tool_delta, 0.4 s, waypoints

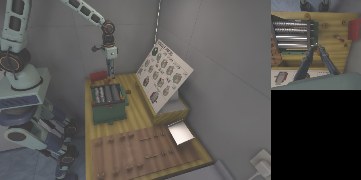R -137 489 787, -1 100 1, -53 -1 85, 23. Base. Camera 700, 3 62 79, 100 -4 0

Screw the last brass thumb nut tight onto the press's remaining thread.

R484471501501500541488 B500500500
